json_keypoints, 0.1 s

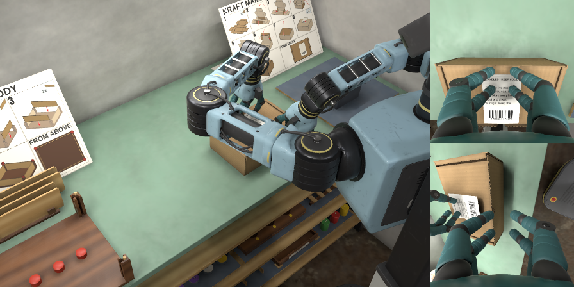R 375 116 930, 35 13 -93, -87 -32 -38, 25, tips 19 -21 131, 19 21 131, -19 21 131, -19 -20 131. L 545 178 897, 9 4 -100, 35 -94 0, 24, tips 19 20 131, 19 -20 131, -19 -20 131, -19 20 131. Base. Camera -468 632 1808, 69 -24 -69, -33 -94 0
{"right": {"points": [332.5, 100.2, 1041.0, 394.7, 123.0, 938.4, 355.4, 108.6, 921.4], "thumb": [18.6, -20.8, 130.9], "index": [18.6, 20.5, 131.2], "middle": [-18.6, 20.8, 130.9], "ring": [-18.6, -20.4, 130.8]}, "left": {"points": [534.2, 174.2, 1016.5, 552.6, 157.9, 897.0, 537.4, 199.1, 897.1], "thumb": [18.7, 20.1, 131.2], "index": [18.6, -20.0, 131.1], "middle": [-18.6, -19.8, 131.3], "ring": [-18.6, 19.7, 131.1]}, "base": [0.0, 0.0, 0.000]}

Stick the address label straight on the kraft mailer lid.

{"right": {"points": [334.4, 100.4, 1040.2, 396.4, 123.2, 937.6, 357.3, 108.9, 920.6], "index": [18.6, 20.4, 131.2], "middle": [-18.6, 21.2, 130.9]}, "left": {"points": [522.9, 170.7, 1023.2, 542.4, 154.4, 903.8, 527.0, 195.9, 903.9], "thumb": [18.7, 20.1, 131.3], "index": [18.6, -20.3, 131.2], "middle": [-18.6, -20.2, 132.6], "ring": [-18.6, 24.8, 132.9]}}
